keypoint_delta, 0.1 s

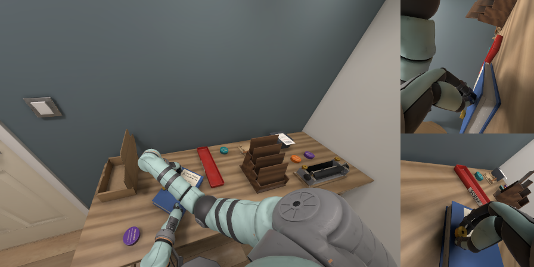R -102 598 418, 0 100 -1, 87 0 50, 15, tips 12 24 105, 20 53 105, 5 50 105. L -71 605 252, -14 72 68, -40 59 -70, 0, tips 11 -39 102, 18 -42 105, 3 -42 106. Base. Camera 645, 3 61 79, 100 -5 0

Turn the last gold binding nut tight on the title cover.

R497500502500499492499499509t500499499i500502499m500502499 L500503500498502499498502499t502499500i499507498m501505497 B500500500
